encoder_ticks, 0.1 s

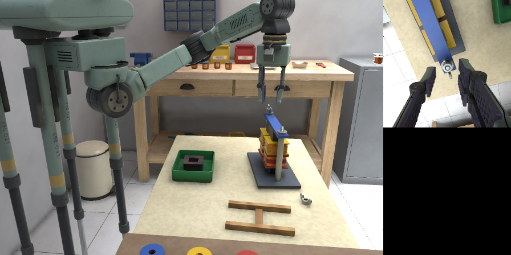R joints -68 109 69 92 69 109 56, 688 154 199, 0 0 -100, -100 -5 0, 34. Torso joints 587. Base. Camera 886 -757 429, -42 84 -33, 90 44 -1
1274,3289,2833,3092,2832,3288,2688,34,587,0,0,2048

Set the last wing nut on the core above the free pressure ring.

1302,3319,2829,3053,2818,3304,2666,34,587,0,0,2048
